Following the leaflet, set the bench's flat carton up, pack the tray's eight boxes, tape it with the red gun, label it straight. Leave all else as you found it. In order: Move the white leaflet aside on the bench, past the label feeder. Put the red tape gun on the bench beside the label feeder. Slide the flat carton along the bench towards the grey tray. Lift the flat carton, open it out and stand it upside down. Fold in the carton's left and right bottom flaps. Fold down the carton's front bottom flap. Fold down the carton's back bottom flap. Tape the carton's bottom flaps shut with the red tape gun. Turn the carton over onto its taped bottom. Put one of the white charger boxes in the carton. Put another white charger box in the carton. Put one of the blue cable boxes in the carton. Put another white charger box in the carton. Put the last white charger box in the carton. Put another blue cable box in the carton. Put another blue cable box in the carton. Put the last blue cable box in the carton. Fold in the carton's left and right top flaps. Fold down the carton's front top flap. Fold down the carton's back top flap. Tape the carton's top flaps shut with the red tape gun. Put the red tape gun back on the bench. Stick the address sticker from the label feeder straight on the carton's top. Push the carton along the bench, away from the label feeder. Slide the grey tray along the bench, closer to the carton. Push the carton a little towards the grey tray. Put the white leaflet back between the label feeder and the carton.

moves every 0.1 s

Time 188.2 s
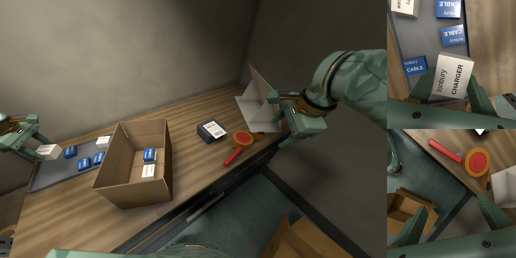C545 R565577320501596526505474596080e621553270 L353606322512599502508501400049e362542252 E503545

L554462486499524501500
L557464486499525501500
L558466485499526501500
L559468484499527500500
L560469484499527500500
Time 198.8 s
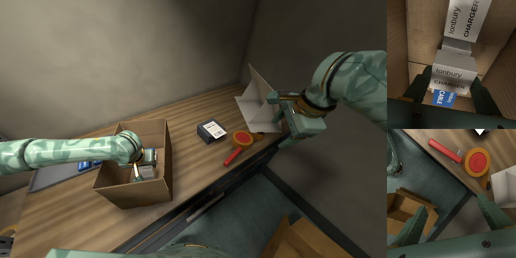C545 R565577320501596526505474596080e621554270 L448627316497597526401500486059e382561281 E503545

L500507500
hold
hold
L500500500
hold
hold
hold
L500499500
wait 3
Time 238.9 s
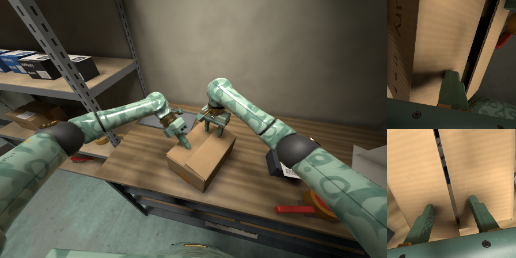C545 R519611350501600500419501559055e566570297 L493613331554574460559433456000e413563302 E503545

R498516501 L500501500
R499510500 L500493500
L501484499502500502500
L504483493510498509500
L508488486519496516500
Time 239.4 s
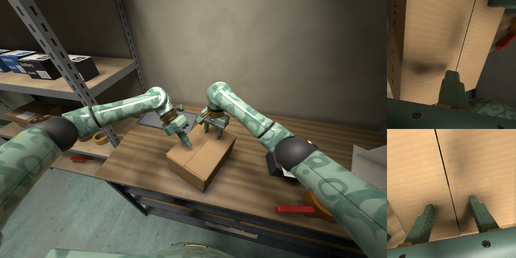C545 R518613350500600500419500559055e565572296 L494608329548582469566443451000e411559302 E503545

L510492482524495518500
L509494483523496517500
L505497490514497511500
hold
L500500501500500501500
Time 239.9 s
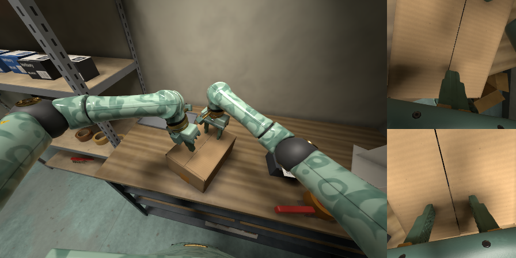C545 R518613351500600500419500559055e565572296 L497606323531595495578472444000e411549304 E503545

hold
L500500500500500500540
L500500500500500500540
L500500500500500500540
L500500500500500500525
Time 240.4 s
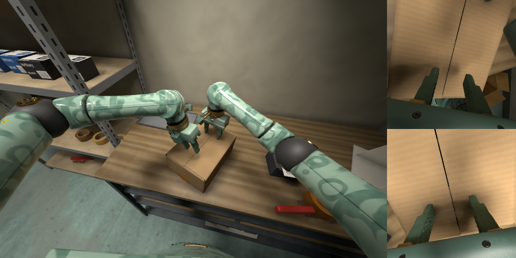C545 R518613351500600500419499559055e565572296 L497606323531595495577472443052e411549305 E503545

L500500500
hold
L501500501501500502500
L502505501508500511500
L503510502514500519500
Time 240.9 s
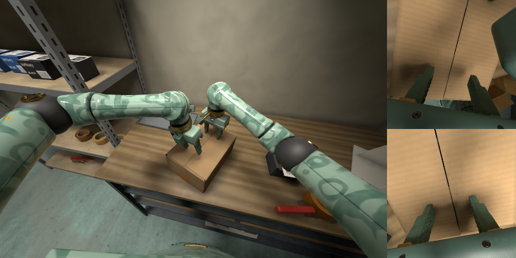C545 R519613351500600500419500559055e566572296 L498608323521598502580484442055e414547306 E503545

L504513502512501517500
L502514502507500509500
L499514501503500504500
R499501500 L499512499
R500487499 L500507500500500500500
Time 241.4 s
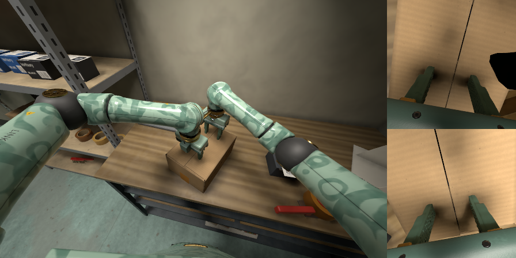C545 R518613350500600500419500559055e565572296 L498614324508599511580500440055e423545308 E503545

R504473495500501500500
R519473482500504500500
R537485466500507500500
R548498457499509500500
R550506454498510500500e562506471
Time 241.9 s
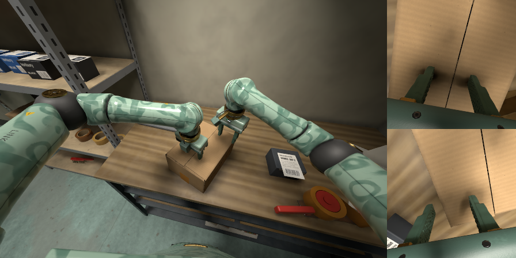C545 R534605336500600501426499567055e585569292 L498614324508599511580500441055e423545308 E503545

R550510453498513500500e558506465
R550511453498515500500e556503460
R550511453498518500500e553499456
R551511453499521500500e550496450
R551511453499524500500e547491445
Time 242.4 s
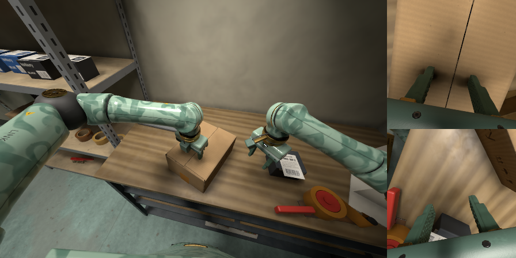C545 R561611312499600501450499587055e615571270 L498614324508599511580500441055e423545308 E503545

R551511454499524500500e543485441
R552511454499524499500e539477437
R552510454499523499500
R551510454499522500500
R548509456499520500500
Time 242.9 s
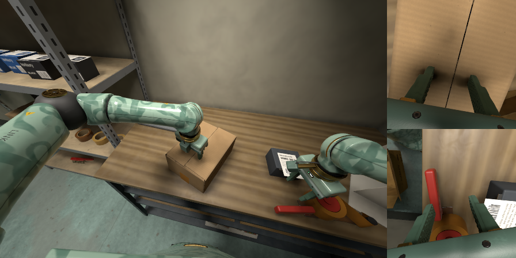C545 R588617289499600500491500600055e634555237 L498614324508599511580500441055e423545308 E503545

R540507465499515500500
R529505474500511500500
R515502487500506500500
R505500495
hold
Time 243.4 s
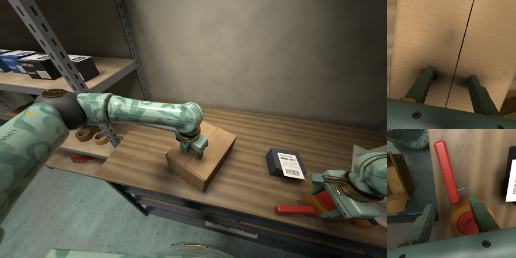C545 R598619279500600500504500600055e637535224 L498614324508599511580500440055e423545308 E503545

hold
hold
hold
R500500501
R499501501
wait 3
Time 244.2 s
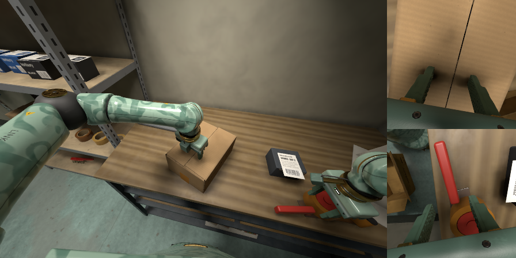C545 R598619279500600500504500600055e637536224 L498614324508599511580500441055e423545308 E503545

R498507500500500506500 L500504500
R496515500500499513500 L500505500
R495523500500499519500 L500505501
R495526500501499523500
R495529501501500522500
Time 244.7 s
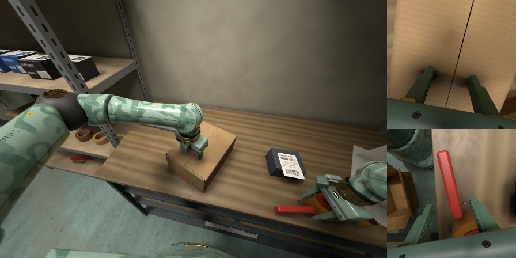C545 R596628280475597500503501600055e637536224 L498614324508599511580500441055e423546308 E503545

R496530501501500518500
R497528500501500511500
R500524500501500505500
R500519500
R500513500
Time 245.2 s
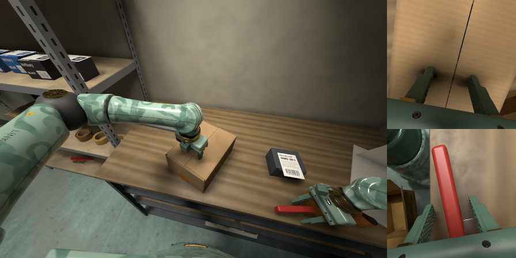C545 R595642280457590501503500600055e637545226 L498614324508599511580500441055e423546308 E503545

R500507500
hold
hold
hold
hold
R500499501500500500460
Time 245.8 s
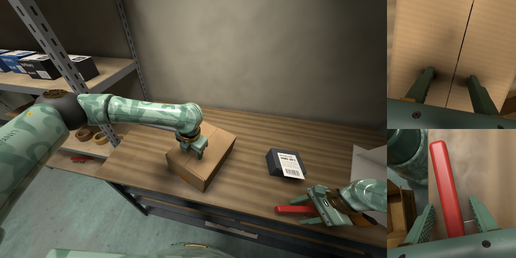C545 R595643280458591501503500600054e637546227 L498614324508599511580500441055e423546308 E503545

R500499500500500500460
R500500500500500500460
hold
R500498501
R500484501 L500505501
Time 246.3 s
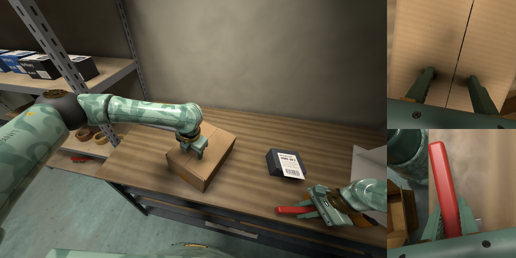C545 R595643280458591501503500600022e637546227 L498614324508599511580500441055e423546308 E503545

R499466502 L500506501
R496450509501501502500
R492442520503502505500
R487443533504503508500
R482448542506504511500
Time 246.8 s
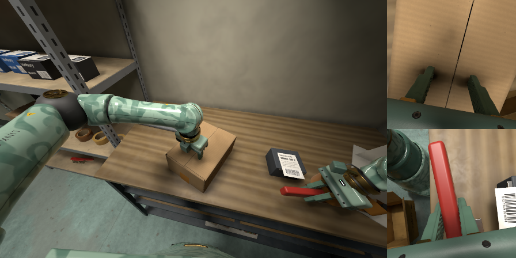C545 R592619287451587506506497600022e637534224 L498614324508599511580500441055e423546308 E503545

R479453549507505514500
R478456551507505515500
R477457553508506516500
R476459554508506517500
R475460555508506518500
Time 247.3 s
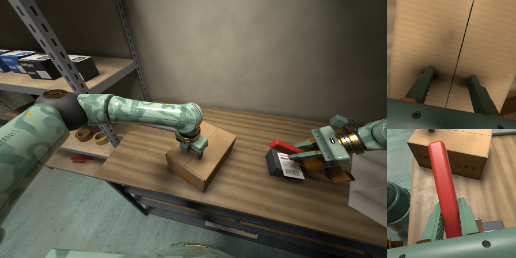C545 R580595313429567521518488598022e636548232 L498614324508599511580500441055e423546308 E503545

R474462556509507519500e491531531
R473464557509508521500e488529533
R472467557509508522500
R470468558509508523500
R469469558509509523500
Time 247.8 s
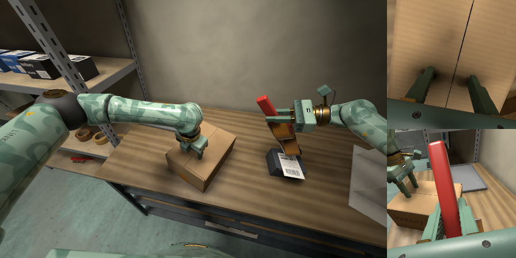C545 R563575346411526539536485592022e628565251 L498614324508599511580500441055e423545308 E503545

R469470558509509525500e459545540
R469470557508509526500e448547540
R468470556507510528500e439542540
R467470555507510528500e434531539
R468475551507510528500e428524536
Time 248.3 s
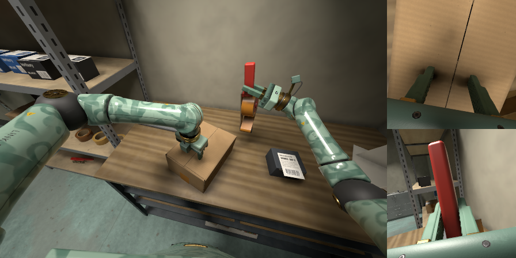C545 R548561372416481550552493585022e600586273 L498614324508599511580500441055e423546308 E503545

R470484545506509526500e425517531
R479511528502506517500e441513516
R489535512500504508500e461512503
R496545500499502503500e475513495
R495541495498500501500
